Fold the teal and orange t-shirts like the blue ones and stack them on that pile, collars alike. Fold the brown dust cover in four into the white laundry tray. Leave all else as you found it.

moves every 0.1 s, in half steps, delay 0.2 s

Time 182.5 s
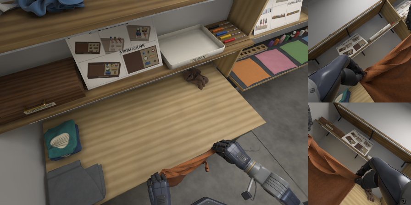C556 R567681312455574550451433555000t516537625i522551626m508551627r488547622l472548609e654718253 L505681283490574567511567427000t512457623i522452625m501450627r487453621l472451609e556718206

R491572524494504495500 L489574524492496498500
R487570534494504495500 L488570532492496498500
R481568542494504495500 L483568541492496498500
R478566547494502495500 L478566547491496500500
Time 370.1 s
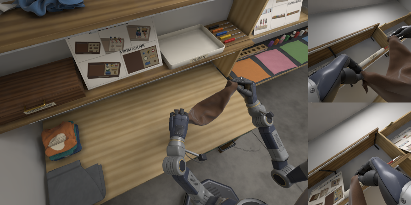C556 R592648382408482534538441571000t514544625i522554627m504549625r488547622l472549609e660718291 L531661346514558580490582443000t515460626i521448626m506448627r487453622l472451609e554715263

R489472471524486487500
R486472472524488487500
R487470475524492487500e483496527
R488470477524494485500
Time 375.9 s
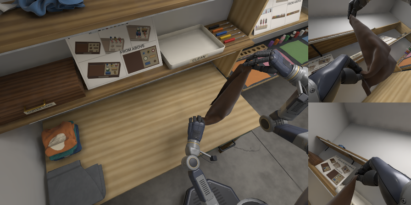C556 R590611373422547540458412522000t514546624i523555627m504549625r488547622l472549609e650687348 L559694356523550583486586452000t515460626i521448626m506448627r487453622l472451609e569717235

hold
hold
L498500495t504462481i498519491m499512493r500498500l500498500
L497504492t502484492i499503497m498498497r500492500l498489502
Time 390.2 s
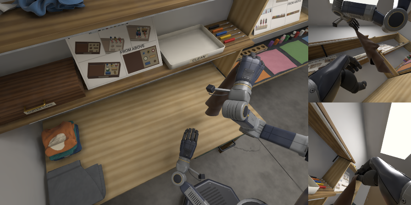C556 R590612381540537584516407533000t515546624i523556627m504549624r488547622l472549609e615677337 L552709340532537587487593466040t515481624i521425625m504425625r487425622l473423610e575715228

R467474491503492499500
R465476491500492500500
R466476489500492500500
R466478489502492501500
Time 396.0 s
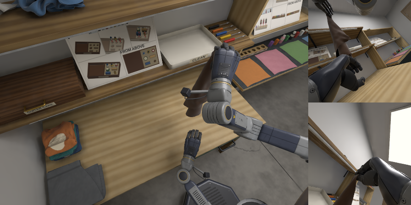C556 R556594372521534592508406533000t514546624i523555627m504549625r488547622l472549609e598657327 L559717341536553577487584448022t516469623i521432625m504431625r488430622l473428610e575714225

L516532503472488503500
L509526504478482505500t500503500
L502516510483478508500
L496506514491474509500
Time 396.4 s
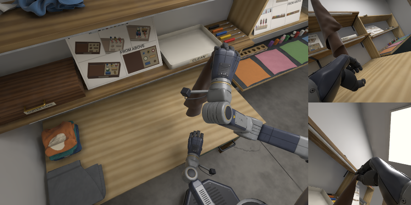C556 R556594372521534592508406533000t514546624i523555627m504549625r488547622l472549609e598657327 L564726342531571563490569428028t515474625i521431625m504431626r488430622l473428610e573713222

L493496516501474512500
L490482517509476513500
L489472519515476511500
L492468518519478511500
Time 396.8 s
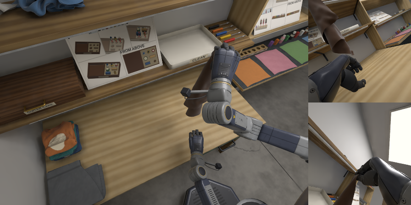C556 R556594372521534592508406533000t514546624i523555627m504549625r488547622l472549609e598657327 L562729345515577562499563423029t515476624i521431625m504431626r487430622l473428610e573713219

L494464517522482510500
L496462514523486508500
L498460510525486509500
L499458506527486508500
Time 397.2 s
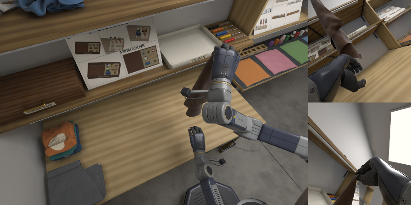C556 R556594372521534592508406533000t514546624i523555627m504549625r488547622l472549609e598657327 L559721350498568573506573432029t515476624i521431625m504431626r487430622l473428610e573712219

L502456501528488506500
L503456497528490506500
L504458495527490508500
L507460494527492508500
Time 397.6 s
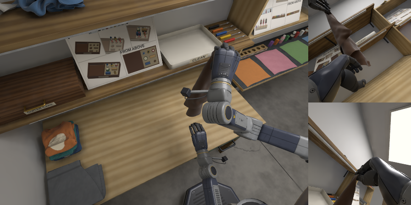C556 R556594372521534592508406533000t514546624i523555627m504549625r488547622l472549609e598657327 L558712352487552584507585448029t515476624i521431625m504431626r488430622l473428610e563712217

L507460494530492507500
L508464497530494507500
R504498500 L509468500528494506500
L508470501529494504500
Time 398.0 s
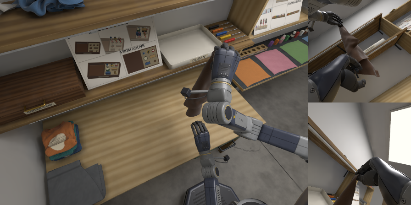C556 R556594372521534592508406533000t514546624i523555627m504549625r488547622l472549609e598657327 L558702351479532592505595468029t515476624i521431625m504431626r487430622l473428610e559713218

L510472502531496505500
L513474506530496507500
L515478507528496506500
L515480507529496504500
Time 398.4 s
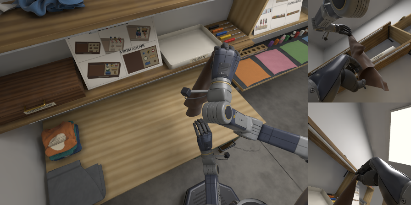C556 R556594372521534592508406533000t514546624i523555627m504549625r488547622l472549609e598657327 L559696351474513596503599487029t515476624i521431625m504431626r487430622l473428610e559714224

L515480507531496505500
L515480507531496505500
L515482507529496504500
L515482505529496504500
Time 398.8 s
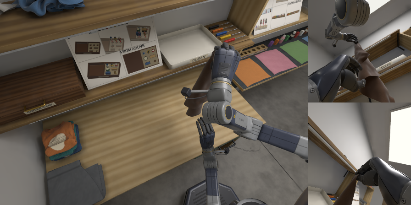C556 R556594372521534592508406533000t514546624i523555627m504549625r488547622l472549609e598657327 L562689353471487595498599513029t515476624i521431625m504431626r488430622l473428610e562716232

L516482503529496504500
L518482504529496504500
L518482504530498502500
L517482506530496502500
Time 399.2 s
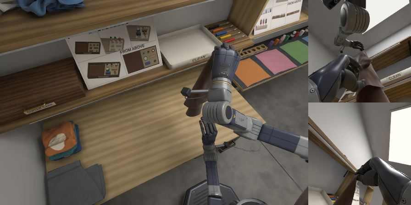C556 R556594372521534592508406533000t514546624i523555627m504549625r488547622l472549609e598657327 L565685354469465588494594535029t515476624i521431625m504431626r488430622l473428610e566718243

L516480509530496502500
L516478514529496500500
L517478516529494500500
L517476516527494499500
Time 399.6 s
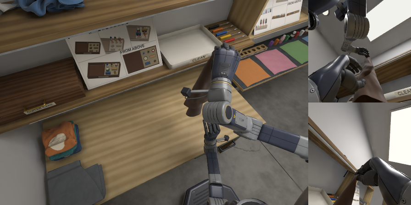C556 R556594372521534592508406533000t514546624i523555627m504549625r488547622l472549609e598657327 L568681355467448579491585552029t515476624i521431625m504431626r488430622l473428610e570717256

L514476517523496497500
L511480514517496497500
L508484510512498499500
L505490504507498499500
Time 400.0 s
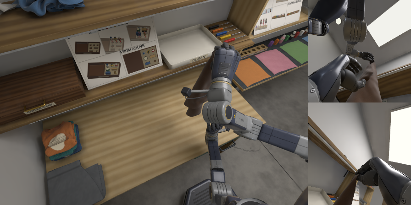C556 R556594372521534592508406533000t514546624i523555627m504549625r488547622l472549609e598657327 L571675359464431563489570570029t515476624i521431625m504431626r488430622l473428610e575712272

hold
hold
hold
hold
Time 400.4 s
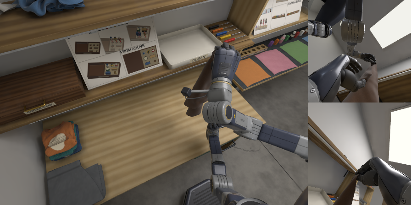C556 R556594372521534592508406533000t514546624i523555627m504549625r488547622l472549609e598657327 L572673360462428558489566574029t515476624i521431625m504431626r488430622l473428610e576709277

L503500499
L503502499
hold
hold
hold
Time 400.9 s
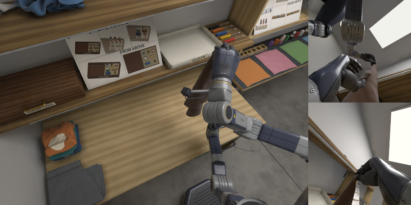C556 R556594372521534592508406533000t514546624i523555627m504549625r488547622l472549609e598657327 L572673360462428558489566574029t515476624i521431625m504431626r488430622l473428610e576709277

L499496502
L497494507
L494492513
L493488516
L490486517
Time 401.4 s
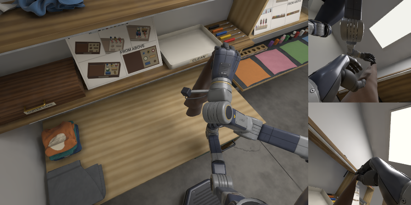C556 R556594372521534592508406533000t514546624i523555627m504549625r488547622l472549609e598657327 L571672362462428558489566574029t515476624i521431625m504431626r487430622l473428610e576709278

L491484516
L492482514
L492480512
L495478511
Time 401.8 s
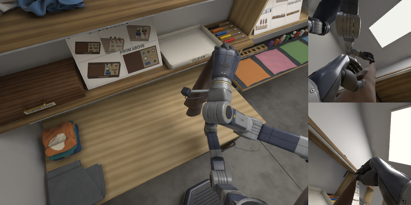C556 R556594372521534592508406533000t514546624i523555627m504549625r488547622l472549609e598657327 L569670365462428558489566574029t515476624i521431625m504431626r488430622l473428610e576707282

L497478507500502500500
L498478505
L498478504
L499482502
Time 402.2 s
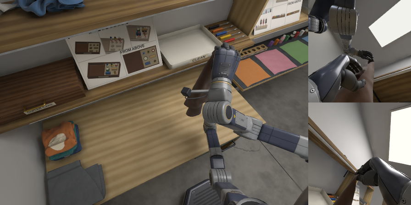C556 R556594372521534592508406533000t514546624i523555627m504549625r488547622l472549609e598657327 L567665368462428559489566574029t515476624i521431625m504431626r488430622l473428610e575706284

L501486498
hold
hold
hold
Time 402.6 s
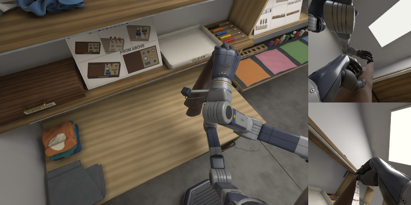C556 R556594372521534592508406533000t514546624i523555627m504549625r488547622l472549609e598657327 L567662369462428559489566574029t515476624i521431625m504431626r488430622l473428610e575706284

Lt500496500i500505500m500505500r500505500l500504500
L501498498t500495500m500506500
Li500506500m500506500r500506500l500504500
Lt500496500i500506500m500506500r500505500l500505500
Lt500496500i500506500m500506500r500505500l500505500
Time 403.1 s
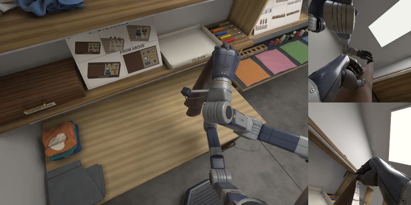C556 R556594372521534592508406533000t514546624i523555627m504549625r488547622l472549609e598657327 L567662369462428559489566574021t515472624i521435626m504436626r488435622l473432610e575706284

Lt500496500i500506500m500506500r500506500l500506500
Lt500496500i500506500m500506500r500506500l500506500
Lt500496500i500506499m500506499r500506500l500506500
Lt500496500i500506499m500506499r500506500l500506500
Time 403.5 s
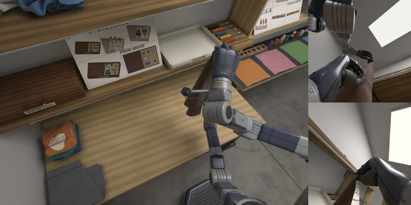C556 R556594372521534592508406533000t514546624i523555627m504549625r488547622l472549609e598657327 L567662369462428559489566574011t515468624i521442626m504442626r487440622l473437610e575706284

Lt500496500i500505500m500506500r500506500l500506500
Lt500496500i500504500m500505500r500506500l500506499
Lt500495500i500505499m500504500r500505499l500506499
Lt500494500
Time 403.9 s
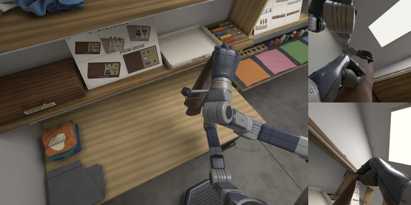C556 R556594372521534592508406533000t514546624i523555627m504549625r488547622l472549609e598657327 L567662369462428559489566574000t515463624i521448626m504449625r487448622l472445610e575706284

Lt500492499
Lt501489497i499507498m501504498
Lt503475490i498514494m501508496
Lt505463481i497521490m501512494
Lt506460478i496523489m501513493
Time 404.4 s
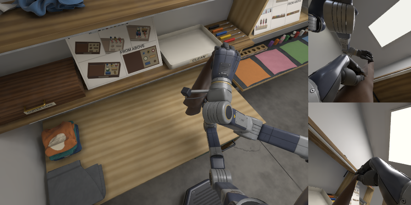C556 R556594372521534592508406533000t514546624i523555627m504549625r488547622l472549609e598657327 L567662369462428559489566574000t515462626i522449626m504451626r487453621l472451609e575706284

hold
hold
hold
hold
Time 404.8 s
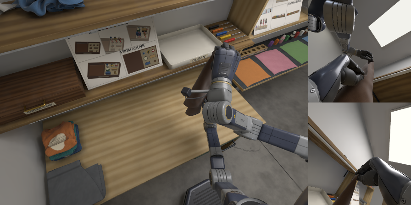C556 R556594372521534592508406533000t514546624i523555627m504549625r488547622l472549609e598657327 L567662369462428559489566574000t514459625i522451625m505452626r487453621l472451609e575706284

hold
hold
hold
hold
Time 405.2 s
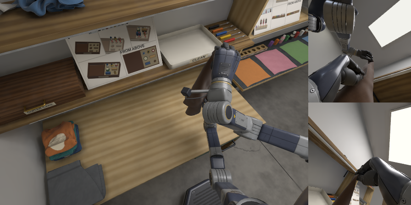C556 R556594372521534592508406533000t514546624i523555627m504549625r488547622l472549609e598657327 L567662369463428559489566574000t513458624i522452625m505452626r487453621l472451609e575706284

hold
hold
hold
hold
hold
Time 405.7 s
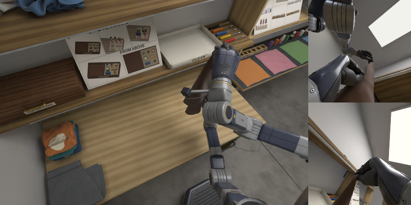C556 R556594372521534592508406533000t514546624i523555627m504549625r488547622l472549609e598657327 L567662369462428559489566574000t513458624i522452625m505451626r487453621l472451609e575706284

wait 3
R509500500500498500500 L499498497498500504500
R517502501499496502500 L495498498495500506500
R527504503497494501500 L490496498492502507500
R532506506496492498500 L489494495490504508500
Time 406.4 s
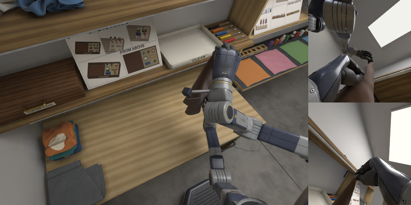C556 R557594373520534592508406534000t514546624i523555627m504549625r488547622l472549609e598657327 L566662369464428560488567573000t513458624i522452625m505451626r487453621l472451609e575706283

R536508508496490498500 L490496493488504508500
R541508507496488500500 L493498492486504507500
R541508507496488500500 L494500493482504505500
R538510508496490500500 L497500492482504505500
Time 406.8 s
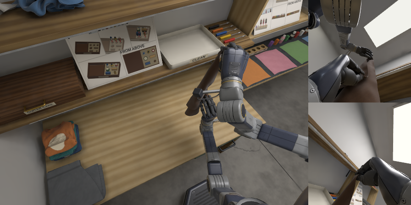C556 R563596374514537592505407537000t514546624i523555627m504549625r488547622l472549609e601662330 L564661369469432566486572568000t513458624i522452625m505451627r487453621l472451609e572709278

R536510508496490500500 L500500491483506503500
R534510507498490499500 L501500494482506501500
R532510506498490499500 L501498494483504499500
R532510506496490500500 L499498493484504497500
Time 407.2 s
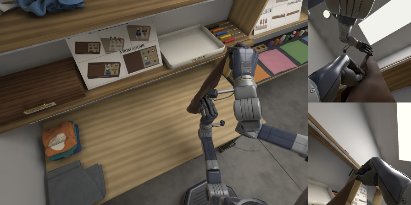C556 R571598377506540592501408540000t514546624i523555627m504549625r488547622l472549609e606668333 L563662368474441576487581558000t513458624i522452625m505451627r487453621l472451609e570713269

R529510504496488500500 L496496494482504496500
R527510503496490500500 L494496493483504494500
R524510504496490500500 L490494493484502493500
R523510504496490498500 L485492495484502493500t507464480
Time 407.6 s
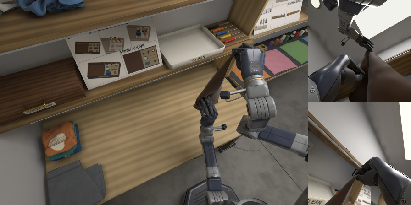C556 R577601378499542591498409542000t514546624i523555627m504549625r488547622l472549609e610673335 L563662367475453585490588547000t513457624i522452625m504451627r487453621l472451609e569716261

R523512502496490498500 L483494494484502493500
R522512501497490501500e518514508 L484494493484502493500
R521512503497490501500 L484494493484502491500
R521514503496492500500 L484494493484504491500
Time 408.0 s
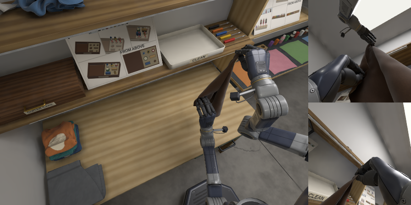C556 R581604379492545589493411544000t514546624i523555627m504550625r488547622l472549609e613676336 L559661367475465590497594535000t513457624i522452625m504451627r487453621l472451609e569717255

R521514503496492498500 L486496492484504491500
R519514502496490498500 L487498490484504491500
R519514502496490500500 L489496491486506492500
R518512499497490501500 L489496491486506492500
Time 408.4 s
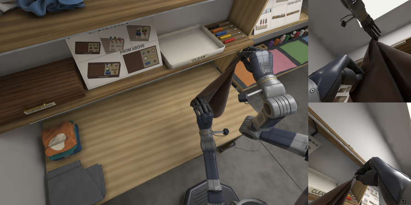C556 R585607381486547587490412546000t514546624i523555627m504550625r488547622l472549609e616679337 L555661366475478594504597523000t513457624i522452625m504451627r487453621l472451609e568717250

R515512500498492499500 L489494491486506492500
R515512500498492499500 L492494490485506493500
R513512499496492500500 L493492490487506494500
R510514498496492500500 L496490489488508497500
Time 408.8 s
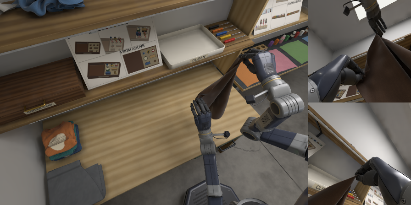C556 R588610381481549585487413547000t514546624i523555627m504550625r488547622l472549609e619682337 L553660365478489597511598514000t513457624i522452625m504450627r487453621l472451609e567718246

R508512497498492499500 L495486491487508499500
R506510496498492499500 L495484491489506500500
R504510495497494501500 L495482491491506500500
R504510495497494501500 L496482489491506500500
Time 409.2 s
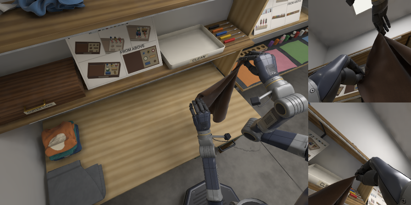C556 R590613381475551582483414548000t514546624i523555627m504550625r488547622l472549609e622685337 L552658363484500599514599502000t513456624i522452625m504450627r487453621l472451609e566718243

R504508495498494499500 L492480488490504502500
R504508495498494499500 L491480487491502505500
R502508495 L490482489494502504500
R502504495498496499500 L491486491495502502500
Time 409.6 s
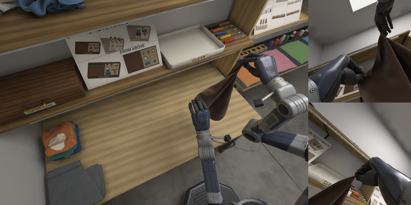C556 R590616381471552580481415549000t514546624i523555627m504550625r488547622l472549609e623687336 L550655361488507599513599494000t513456624i522451625m504450627r487453621l472451609e567718243

R502502496 L493488490495502502500e485500504
R503504497499496502500 L492490490494502504500e481500503
R504508495499496502500 L486488487491502505500e481500503
R502508495498496499500 L484492486487502505500m501514491e482500505
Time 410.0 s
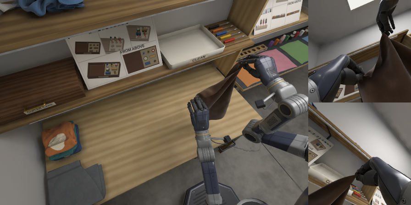C556 R591617380469553579479415549000t514546624i523555627m504550625r488547622l472549609e624687336 L548653360489511599511599490000t513456624i522451625m504450628r487453621l472451609e566718244

R502508495498496499500 L483498488487502505500e487500505
R504508495498496499500 L484504493486502502500
R504510495498496499500 L483508494484502502500
R504510495499496502500 L482510496484502502500
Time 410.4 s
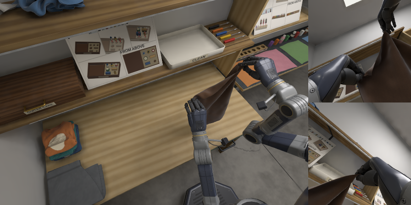C556 R591619380467554577477416549000t514546624i523555627m504550625r488547622l472549609e625689336 L545652357490520597507598481000t512455623i522452625m503449627r487453621l472451609e562718244

R502510495499496502500 L482508496487502501500
R501512494498496499500 L482502496489504500500m503515492
R501514494498496499500 L483496494489504500500
R500514496 L482490492491504500500
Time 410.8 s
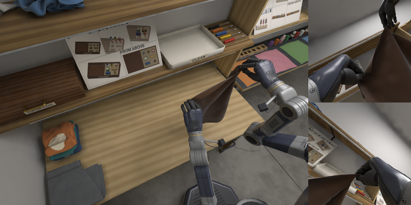C556 R591622379464555576476416550000t514546624i523555627m504550625r488547622l472549609e626691334 L541654357491531595506595470000t512455623i522452625m502449627r487453621l472451609e560718246

R500514496500498500500 L484484491493506501500
R499512493500496500500 L487480490493508501500
R499514493 L490478489496508500500
R501514494498498499500 L491476487496508500500
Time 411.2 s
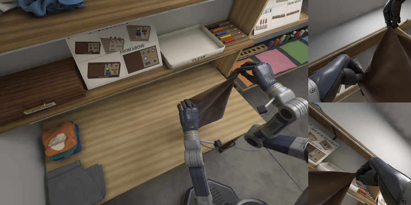C556 R591625378463555575475417550000t514546624i523555627m504550625r488547622l472549609e628694332 L537653356495536593505593464000t512455623i522452625m503449627r487453621l472451609e555717250

R501514494 L493476486495508502500
R500512496500498500500 L495476487497508503500
R500512496499496502500 L498478486498510504500
R502512496 L498480486496510505500
